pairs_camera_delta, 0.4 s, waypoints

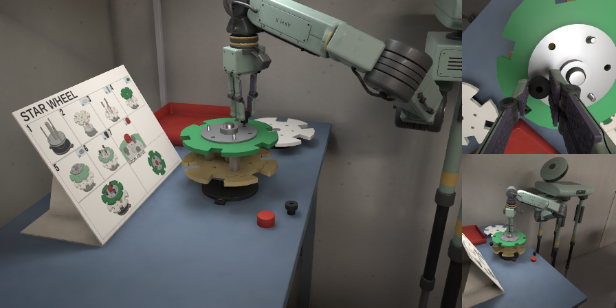R 32 -105 1091, 1 92 39, -83 23 -50, 25. Base. Camera 1380, -1 -92 -39

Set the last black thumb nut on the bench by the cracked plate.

position x=+39 y=-31 z=-5 rotation rx=+0.2 ry=+32.3 rz=+13.8 grip=-6 | base forward=+0 left=+0 turn_left=+0.0
